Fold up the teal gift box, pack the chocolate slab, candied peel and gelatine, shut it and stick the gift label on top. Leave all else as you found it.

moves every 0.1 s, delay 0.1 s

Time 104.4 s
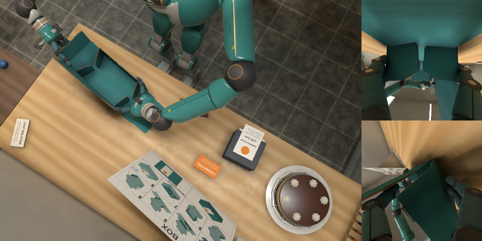C578 R395758368558549434502580560099t500444646i512558647m488562646e365723480 L447769336438554557431497427126t500577644i512425646m488427646e543700327

R512490492493500502500t500494499m500498501
R515491494488497505500t500493499m500497501
R517493497485494506500t500492499m500495501
R515496502485494505500t500501500i500497500m500497501
R514499507484494503500t500509501i500496500m500493502
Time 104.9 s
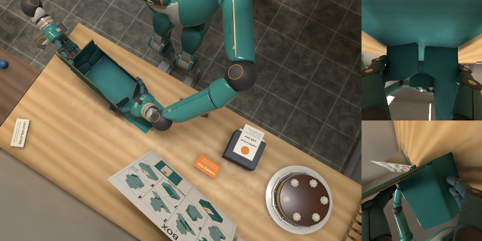C578 R401753365558540429493589545108t500437645i512558647m488565646e367728481 L447769336437553557431497427126t500577644i512425646m488427646e543700327

R512502509484495502500t500511502m500493502 L500508502t500469508i500525506m500525506
R508505508488497501500t500509501i500496501m500492502 L500506502t500490504i500508503m500508503
R506507505492498500500t500506501i500496501m500492502 L500505502t500501500i500499500m500499500
R506508502494499500500t500505500i500496501m500492502 L499504502t500502500i500498499m500498500
R505508502495499500500t500505500i500496500m500493501 L499504502t500502499i500497498m500497499
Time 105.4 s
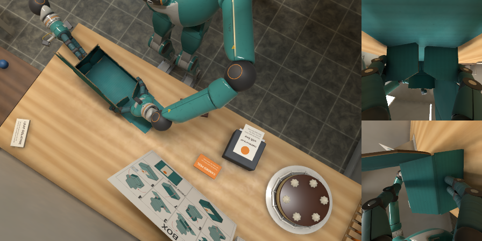C578 R405754369561528426486596525090t500449647i512553648m488559647e372737487 L447769336438554557431497428126t500580642i512424646m488424645e543700327

R504507503495499501500t500506500i500495500m500493501 Lt500502499i500496498m500498499e496497500
R504508503495500501500t500506500i500494500m500492501 Lt500499500i500497498m500499499
R504508503496500502500t500507499i500493499m500491500 Lt500497501i500499499
R505508501498500504500t500508499i500493500m500491500 Lt500494503i500501500m500503501
R507507499504500508500t500509498i500492499m500491499 Lt500493504i500501501m500504503
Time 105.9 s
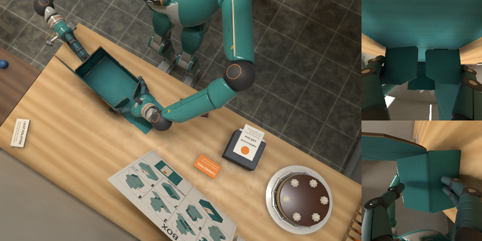C578 R406757371560526424482597518073t500458646i512545647m488550647e374740489 L447770336438554557431497428126t500584640i512420643m488418642e542699327

R508506497510501512500t500510498i500491499m500490499 Lt500490505i500504502m500506503
R508505495512501514500t500515497i500485498m500485499 Lt500481508i500513505m500515506
R508506495512502515500t500508499i500490499m500488499 Lt500471509i500522507m500525508
R508507496511503515500t500501501i500496500m500490500e489469480 Lt500475508
R508508496510504515500t500496501i500499500m500493500e494480480 Lt500479506m500516505
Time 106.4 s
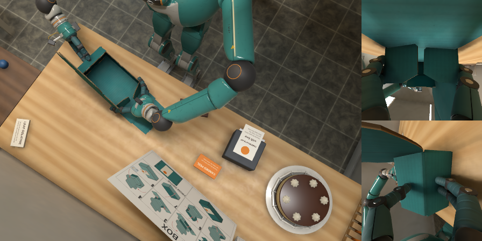C578 R408760369549553430460584536048t500471644i512534646m488539646e365721482 L447770335438554557431497428126t500576644i512423645m488424644e542699327

R508510496509505516500t500494501i500502500m500496500 Lt500488505i500511504m500509504
R508512495507506516500t500493501i500504501m500500501 Lt500493503i500507503m500505503
R505509496504504510500t500492501i500505501m500502501 Lt500496502i500504502m500502502
Rt500494501i500504501 Lt500497501i500503501m500502501
Rt500495501i500503500 Lt500498501i500502501m500501501
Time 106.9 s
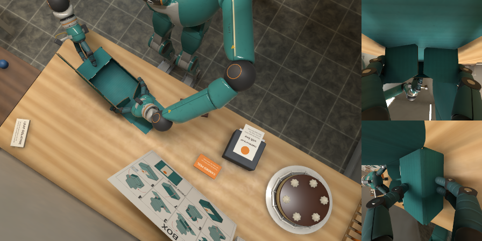C578 R410763368529570435446568549059t500462645i512537647m488540646e364718474 L447770335438554557431497428126t500579643i512422645m488421644e542699327

Lt500499500i500501500m500501500
hold
Lt500499500i500501500m500501500
Rt500501500i500499500 Lt500499501
Rt500506499i500495499m500495500 Lt500496502i500504502m500504502
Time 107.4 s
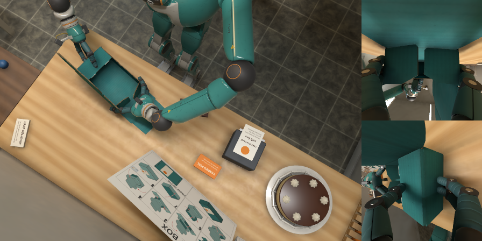C578 R410763368529570435446568549064t500458646i512539647m488540646e364718474 L447770336438554557431498428126t500580642i512422644m488420643e542699327

Lt500491505i500508504m500508504
R502504500501501502500 Lt500483507i500514505m500514506
R504508500504502508500i500498500 Lt500481507i500516505m500515506
R506511499506504514500m500495500 Lt500484506i500514505m500512505
R506512499506505516500 Lt500488505i500511504m500509504
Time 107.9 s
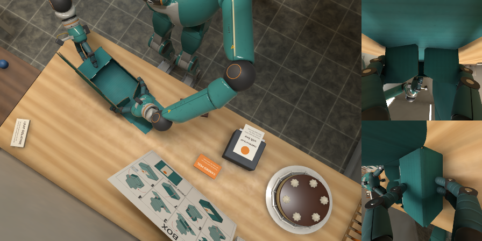C578 R411765368522574437442562552057t500462645i512534646m488538646e365718469 L447770336438554557431498428126t500578643i512424645m488423644e542699327

R506511499506505515500i500499500m500496500 Lt500492504i500508503m500507503
R504510500505504514500 Lt500494503i500507503m500506503
R501508501503503514500t500504500i500496500m500493500 Lt500496502i500505502m500504502
R500508503503503513500 Lt500497501i500503501m500502501
R499506503503503512500t500505500 Lt500497501i500502501m500502501
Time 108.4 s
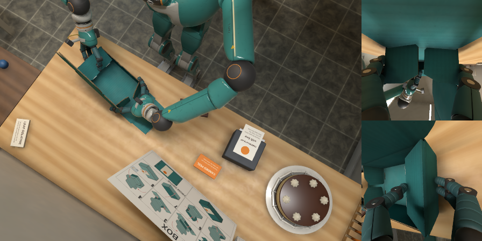C578 R412769368496582442432540562053t500464645i512533646m488536646e367721458 L447770336438554557431498428126t500580643i512423645m488421644e542699327

R499506503503502511500t500505500i500497500m500495500 Lt500497501i500501500m500501500
R498505503502502510500t500505500i500497500m500495500
R498505503502502508500t500505500i500496500 Lt500498501i500501500
R498504503501501508500t500505500i500496500m500495500 Li500502501m500503501
R499503503500501507500t500506499i500496499 Lt500494503i500505503m500506503
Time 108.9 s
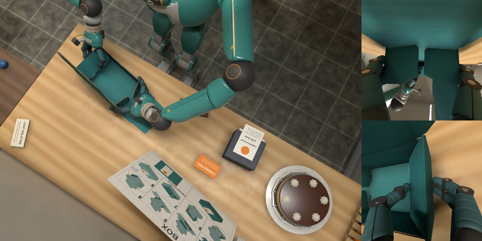C578 R411771369480582446429525566042t500470645i512528646m488529646e370722452 L447770336438554557431498428126t500581642i512422644m488420643e542699327

R499503504500501506500t500506499i500495499m500495499 Lt500490505i500508504m500508504
R499503503500501504500t500507498i500495499m500495499 Lt500488505i500510504m500510504
R499503503499501502500t500508499i500495500m500495499 Lt500491504i500507503m500507503
R499504503498500501500t500509498i500495499m500495499 Lt500495502i500505501m500504502
R499504502498500501500t500509498i500495499m500495499 Lt500497501i500503501m500502501
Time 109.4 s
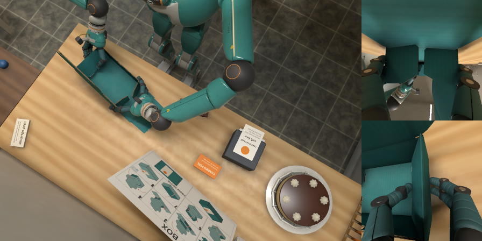C578 R411772371472579445428520566031t500474645i512521645m488524646e370724451 L447770336439554558430498428126t500579643i512423645m488422644e541699327

Rt500510498i500495499m500494499 Lt500498501i500502501m500502501
Rt500511497i500495499m500494499 Lt500498501m500501501
Rt500511497i500495499m500493499 Li500501501
R499501501t500512497i500493499m500492499 Lt500498501i500501500m500501501
Rt500513496i500493499m500491498 Lt500499501
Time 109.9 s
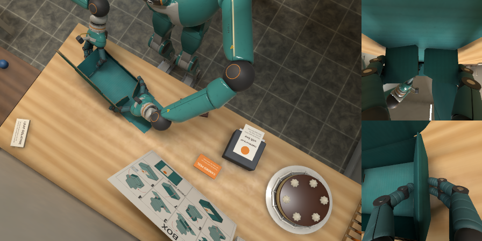C578 R411773371472578444428521566026t500477645i512518645m488521645e370724451 L447770336439554557431498428126t500580643i512422645m488420643e541699327

Rt500514495i500492498m500491498 Li500501500
R500501500t500516495i500491498m500490498 Lm500502500
Rt500516494m500489497 Lm500501500
R500501500500500500500t500517494i500490497m500489497
Rt500518493i500489496m500488496 Li500499500
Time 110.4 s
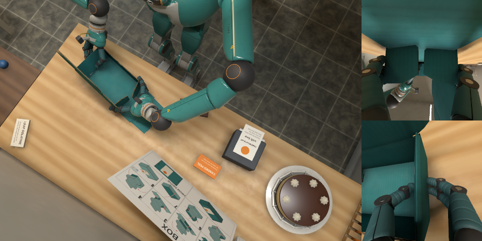C578 R410773371471578445428520566022t500479645i512516645m488519645e370724451 L447770336438554557431498428126t500581643i512422644m488420643e542699327

Li500501500
Rt500509497i500495499m500494499
Rt500499500i500500501m500500501 Li500501500
Rt500510497i500495499m500494499 Lm500502501
Rt500522491i500485495m500484495 Lt500496501i500502501m500504502
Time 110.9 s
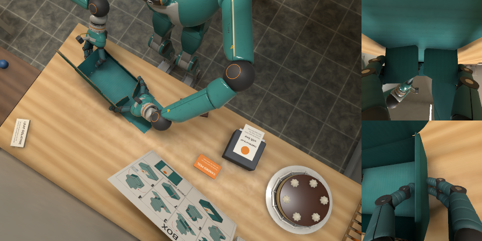C578 R410773371471578445428520566023t500478645i512517645m488519646e370724451 L447770336438554557431497428126t500581643i512422644m488420643e542699327

Rt500533483i500477490m500476490 Lt500495502i500504502m500505502
Lt500495502m500505502
R501499499t500529484i500477490m500476490 Lt500493503i500507503m500507503
Ri500479491m500478491 Lt500492503i500508503m500507503
Lt500493503
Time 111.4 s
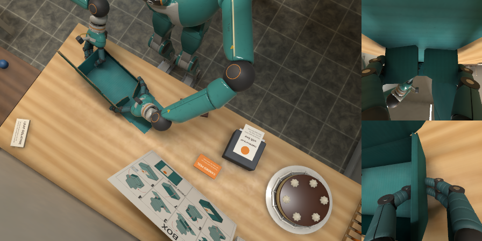C578 R410773372471579445428519566010t500486644i512511644m488514644e370725451 L447770336439554558431498428126t500579643i512423644m488421644e542699327

Lt500494502i500507503
Lt500496502m500506503
Lt500498501i500503501m500503501
Lt500499500i500500499m500499500
Lt500501500i500498499m500498499
Lt500502498i500497498m500497498
Lt500503498i500496498m500497498
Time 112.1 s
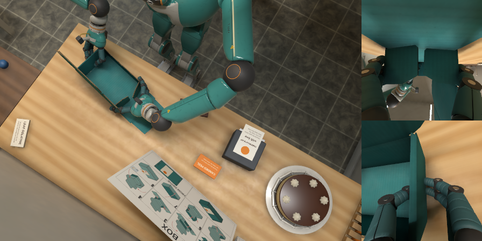C578 R410773371471579445428519566009t500486644i512510643m488513644e370725451 L447770336439554558431498428126t500581642i512421643m488419643e542699327

Lt500507495i500493496m500494495
Ri500483492m500483492 Lt500508495m500493495
Lt500506496
Lt500502499m500499500
hold
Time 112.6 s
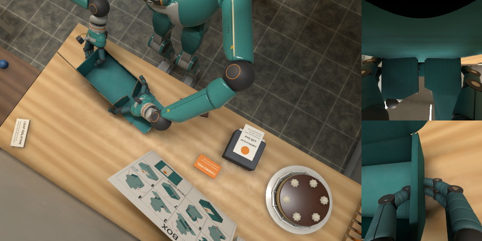C578 R411773371471578445428520566006t500487643i512509643m488511643e370724451 L447770336439554557431498428126t500589637i512414640m488412637e542699327

L505498496t500499501i500499499
L514495489500501500500
L521493484500502500500t500498501m500501501
L523493483
L520491490497501501500
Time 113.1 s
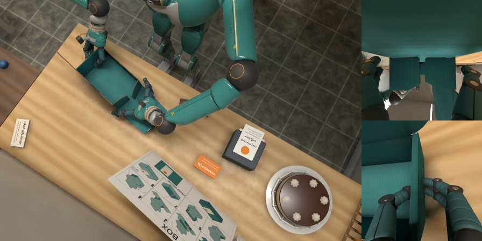C578 R410773371471578445428520566006t500487643i512509643m488511643e370724451 L453768331440554558429498429126t500588638i512414639m488413639e546698327

L516487504491503505500t500492504i500506503m500507503
L513484513487505507500t500498502i500502502m500504503
L513484516485505508500t500497502i500503503m500505503
L511484516485505508500t500493505i500509506m500504503
L509484515486505508500t500492504i500507503m500506503
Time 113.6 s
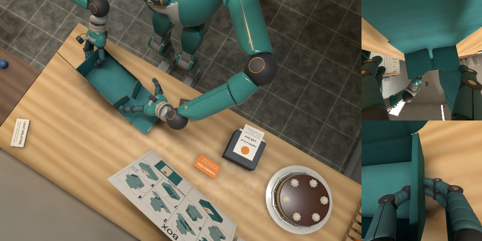C578 R410773371471578445428520566006t500487643i512509643m488511643e370725451 L461760335437558551427476437126t500583640i512416641m488418642e560690330

L502482514486505508500t500499501i500504502m500503502
L494480513485505508500t500494502i500508502m500509503
L488479513485505508500t500492502i500509503m500511503
L484479512485505509500t500491502m500510502
L481479511485505509500t500493501i500513501m500512501
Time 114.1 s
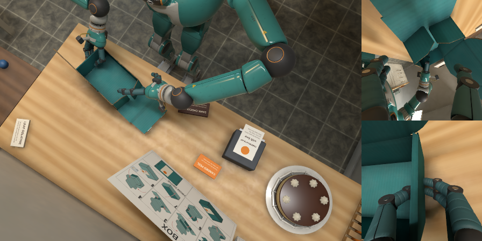C578 R410773371471578445428520566006t500487643i512509643m488511643e370725451 L459750342432561541427449454126t500572645i512429646m488430646e566683332

L480479512485505508500t500492500i500512500m500512500e492485500
L478482513485505508500t500491500i500511500m500511500e488485499
L475486513485505509500t500492500i500511500m500511500e483488498
L470492513485505509500t500493500i500511500m500511500e475490496
Rt500523487i500485493m500486495 L464498514485505508500t500493500i500511500m500511500e465489495
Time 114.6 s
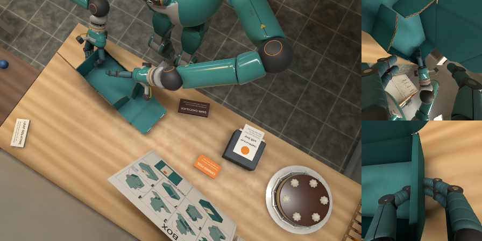C578 R410773371471578445428520566006t500487643i512509643m488511643e370724451 L447741348425558531435427479097t500560646i512446647m488446647e557676332

Rt500524487i500484493 L460503515485505508500t500493500i500511500m500511500
Rt500521488i500486494m500488495 L458503515485505509500t500492500i500512500m500512500
Rt500524487i500484493m500485494 L459504515485504509500t500491500i500512500m500512500
Rt500525486i500482492m500484493 L459504515484504508500t500491500i500512500m500512500
Rt500526485i500481491m500482492 L459503515484504508500t500491500i500505500m500505500
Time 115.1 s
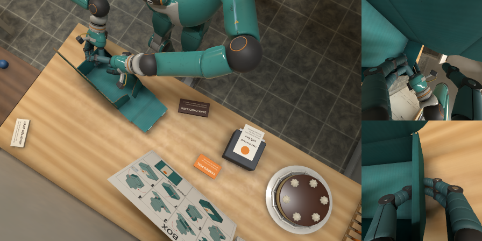C578 R410773371471578445428520566006t500487643i512510644m488511644e371724451 L425742356418553522447415507069t500549646i512463647m488463647e530668333

Rt500526485i500480491 L459504515484505509500t500491500i500505500m500505500
L462509514486504508500t500491500i500504500
L467518514490503506500t500489500
L476518512493502504500t500488498i500511498m500511498
L489510506t500497500i500501500m500501500
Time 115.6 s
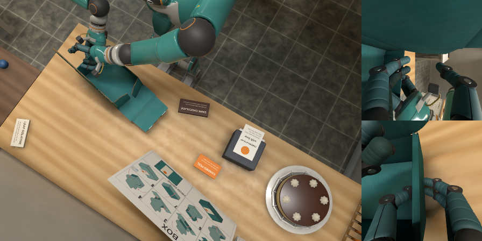C578 R410773371471578445428520566005t500488643i512509644m488511644e371724451 L404748365413546517461414532048t500535646i512470647m488469647e504668341

Lt500498500i500499500
hold
hold
hold
hold
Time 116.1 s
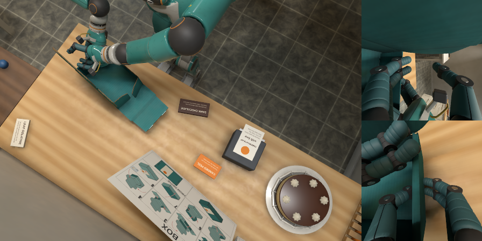C578 R410773371471578445428520566005t500488643i512509644m488510644e371724451 L403749365412545517462414533043t500531646i512471647m488470647e503668341

L501499500
hold
L500499500
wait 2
L502509501
L504517502500499500500e492507501
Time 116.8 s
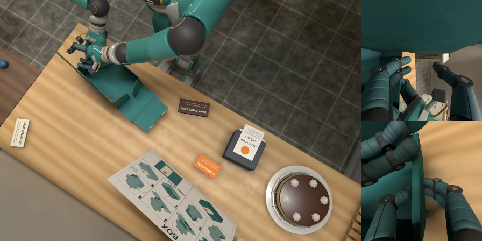C578 R410773371471578445428520566005t500488643i512509644m488510644e371724451 L403750366412545517462414533043t500531646i512471647m488470647e503668341

L504519500
Rt500523487i500482491m500485493 L504518499
Rt500517492i500486494m500490496 L504519497m500489502
Rt500517491i500485493m500489496 L504520498m500483504
Rt500520489i500483492m500487495 L504516499m500475506
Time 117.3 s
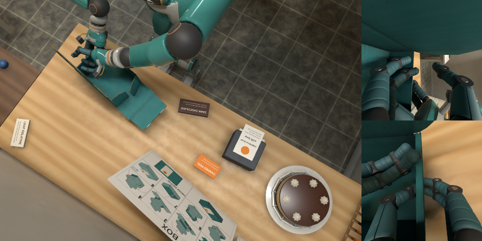C578 R411773372471578445428520566004t500489643i512509644m488510644e371725452 L405757365412544516462413533033t500531646i512471647m488491640e502674340

Rt500523487i500480490m500484493 Lm500468507
Rt500524485i500479489m500483491 Lm500461508
Rt500526485i500477489m500481491 Lm500456508
Lm500452507
Lm500447506
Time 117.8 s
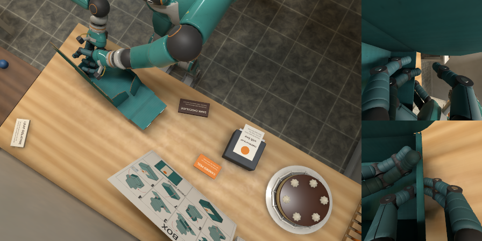C578 R411774371471578445428520566003t500489643i512509644m488510644e371725452 L405757365412544516463413532033t500531646i512471647m488491641e502674340

Lm500443504
Rt500520489i500482491m500485493 Lm500440503
Rt500507497i500494498m500495498 Lm500437501
Rt500499500i500501500m500501500
Rt500498500i500502500m500502500
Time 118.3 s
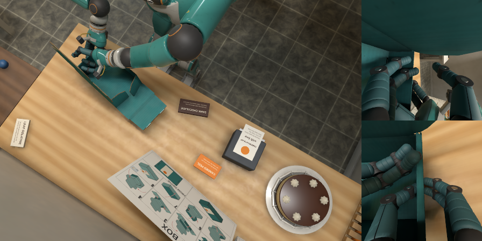C578 R411773371471578445428521566006t500489644i512511645m488511645e371725452 L405756365411543516463413532035t500531646i512471647m488486642e502674340

Rt500497500i500502500m500503500
Rt500496499i500502499m500502499
hold
Rt500499500
Rt500499500i500502500m500501500
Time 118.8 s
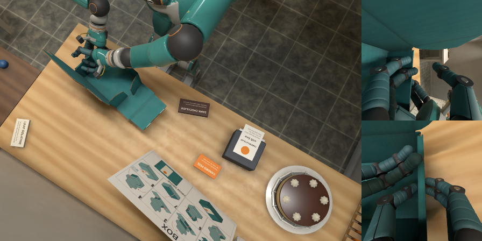C578 R411773371472578444428521566013t500484643i512514645m488514645e370724451 L405756365411543516463413532036t500531646i512471647m488485642e502674340

Rt500498501i500503501m500503501
Rt500497502i500503502m500504502
Rt500497502i500503502
Rt500497501i500502501
hold
Ri500501500m500501500
hold
R498499498
hold
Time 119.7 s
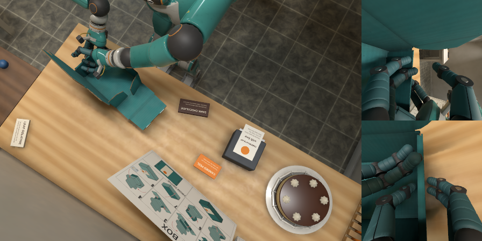C578 R411773372472578445428520566021t500480645i512519647m488518646e370724451 L405756365411543516463413532036t500531646i512471647m488485642e502674340

hold
hold
Rt500498500i500502500m500503500 L505515497
L507515495
Rm500502500 L508515494
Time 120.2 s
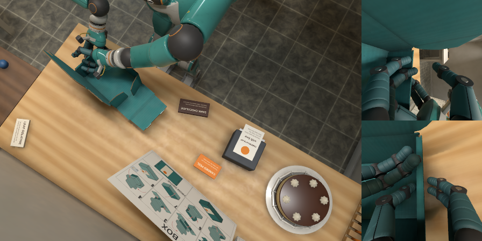C578 R410772371471578445428521566024t500479645i512520647m488520646e370724451 L405755365411543516463413532036t500531646i512471647m488485642e503674339

L507515494
L507515495
L506513496
L503506498
R499497499 L502496499
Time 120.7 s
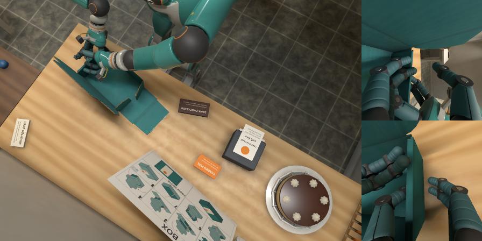C578 R410773371472578445428520566026t500478645i512521647m488521646e370724451 L407754363412544516463413532039t500531646i512471647m488480644e506672338

R499479498 L502479498
R500460498i500499500 L506466496499500497500t500499500i500501500m500477502e513468507
R504456495502499498500t500506498i500496499m500497499 L520474488497501495500t500494498i500504499m500511499e525470503
R510464491503497495500t500511497i500492498m500493498 L534487481494503493500t500483495i500512497m500540497e536480497
R519479483505494492500t500513495i500490496m500490497 L543500475494503490500t500473490i500521494m500545492e542490493
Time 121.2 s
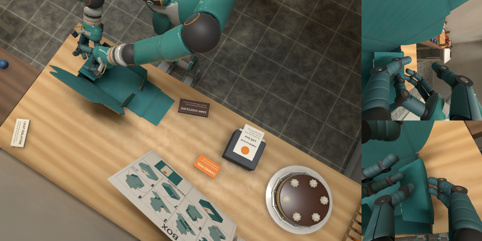C578 R412755369475580445427522565020t500481644i512517646m488519646e369715447 L415742358415551515457418537038t500525644i512474646m488464647e517659339

R526492476507491488500t500498501i500502500m500501501 L544505473494503489500t500504501i500498501m500492499
R528498473507490486500i500506502 L544507473494503489500m500487502
R526501475506491487500 L544507474493503490500m500490503
R519513483504494491500 L544506474493503490500t500508502i500494501
R511526491502497495500i500501500 L545506474494503489500
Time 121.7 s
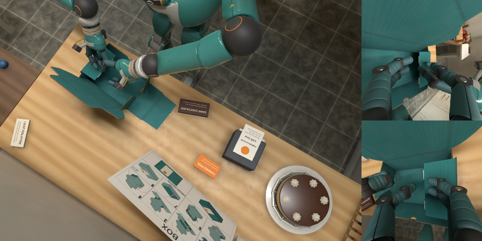C578 R426754356501588452424531556023t500480645i512520647m488519646e374715437 L440745343427568512445432549039t500528645i512473647m488469647e541659335

R505536497501498498500 L544507474494503489500
R501541500 L543507474494503489500
R500549502m500511504e503523507 L543509472494503489500
R499501498500500500500i500504502m500516506 L493501501501500501500
Ri500508503m500524509 L474498511
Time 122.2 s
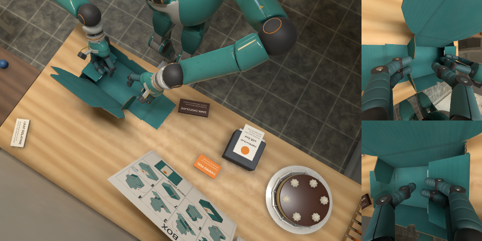C578 R427761355501588453422530555012t500479645i512513644m488503640e375718436 L457747334437577508439444556040t500529645i512472647m488472647e556663336

R498498498499500498500i500510504m500527510
Ri500512504m500531510
Ri500508503m500529507
R498503501i500501500m500521504
R497504502i500497499
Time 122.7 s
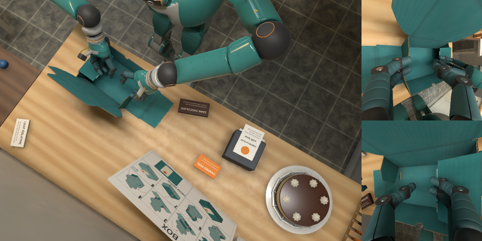C578 R427759354502588453422531554030t500479645i512524648m488529650e375717436 L453746335436576509440442555040t500529645i512472647m488472647e554663335

Rm500508500
Rm500503499
Rm500500499 L501502500502498500500t500507500i500493500m500493500
Ri500499500m500497499 L504505500507495498500t500515500i500485500m500485500
Rm500495499 L507507500512493497500t500523500i500477500m500477500
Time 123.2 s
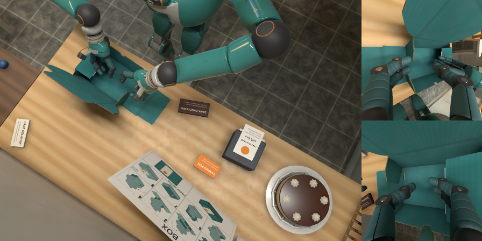C578 R427759354503588452422532554030t500479645i512521647m488531649e375717436 L454747335436576510437441551051t500535645i512467647m488467647e555663335

Rm500494499 L509508499513492496500t500526500i500473500m500474500
Rm500493499 L509508499513491496500t500528500i500474500m500475500
Rm500493499 L508508499513491497500t500527498i500473498m500473498
Rm500495499 L509509500513492497500t500525494i500472492m500472492
Rm500496499 L509508500513492496500t500524489i500471487m500471487
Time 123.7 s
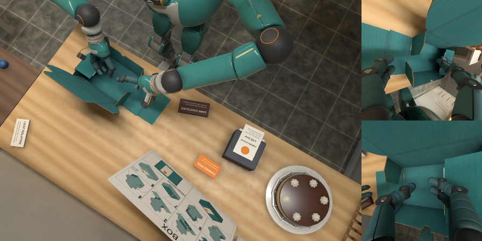C578 R426759354502588452422532554024t500479645i512520647m488521647e375718436 L459751335439577519427436525126t500575644i512427645m488427645e559669334

R500501500 L509508499513491496500t500524484i500471483m500471483
L508508499513491497500t500520485
Rm500499499 L508508500513492497500t500514488
L508508500513492496500t500506494e501505499
Rm500500499 L507508500513492496500
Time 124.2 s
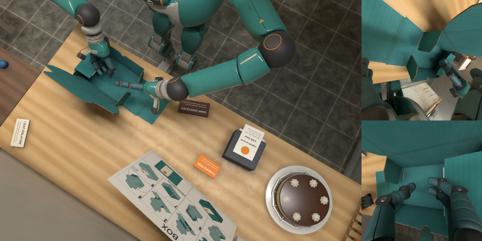C578 R426759354502588452422532554023t500479645i512520647m488518646e375717437 L463754335441576527421439497126t500602626i512398629m488398629e561673333

Rm500501500 L505507500513492496500
Rm500502501 L505509499513491496500
L503508499513491497500
Rm500503501 L503508500513492497500
L502508500513492496500
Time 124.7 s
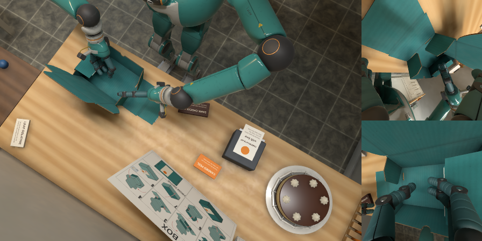C578 R427759354502588452422532554023t500479645i512520647m488519646e375717437 L466758335441572536420449470126t500601626i512398629m488398629e561677332

Rm500503501 L500507500513492496500
L499507500513491497500
L498508500513491497500
L497508500513492497500
L496508500513492496500
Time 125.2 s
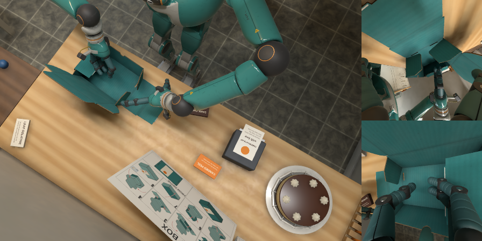C578 R427759354502588452422532554024t500479645i512520647m488520647e375717437 L465762335439566543423465446126t500601626i512398629m488398629e559682331

L496508500512491496500
L495507500512491497500
L495507500513492497500
L495507501513492497500e491507497
Rm500501500 L494508501513491496500e492507498
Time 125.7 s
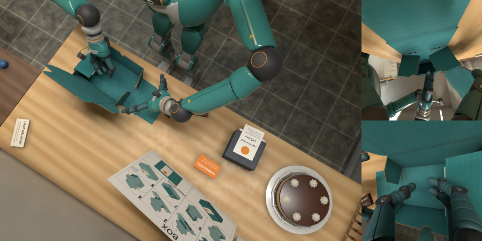C578 R427759354502588452422532554024t500479645i512520647m488520647e375717437 L462765336436560549432485429126t500601626i512398629m488398629e556686329

L491508501511492497500e491509497
L483511505508495498500
L481511507505497498500
L488504504502498499500
L497501501501499500500
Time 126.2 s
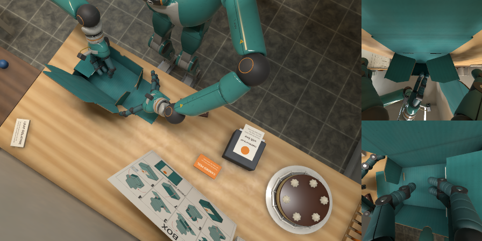C578 R426759354502588452423532554024t500479645i512520647m488521647e375717437 L455769338434556550438498421126t500601626i512398629m488398629e549690328

hold
hold
Rm500499500 L491504506
L483507512
L479509515
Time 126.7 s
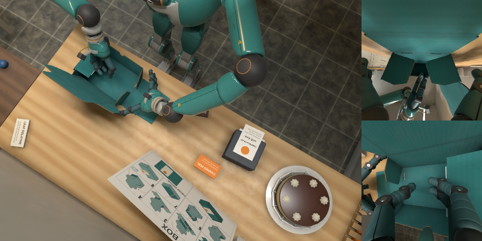C578 R426760354502588452422532554024t500479645i512520647m488520647e375718437 L452771340434556551438499421126t500601626i512398629m488398629e547692327

L481508514499499500500t500497503i500504503m500503503
L490505508t500495505m500504504
L498500502t500497503m500500499
L502498498t500501500i500505503
L502498499t500490506i500508505m500506504
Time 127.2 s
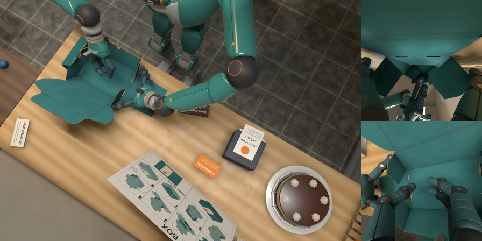C578 R426759354503588452422532554024t500479645i512520647m488520647e375717437 L447773344434556550439498421126t500599629i512403632m488401631e543693327

L502498499t500478513i500517510m500516511
L501498499t500494505i500504502m500508505
L501497499t500500501i500503502m500507504
Lt500503500i500503502
L501498499t500498502m500505503
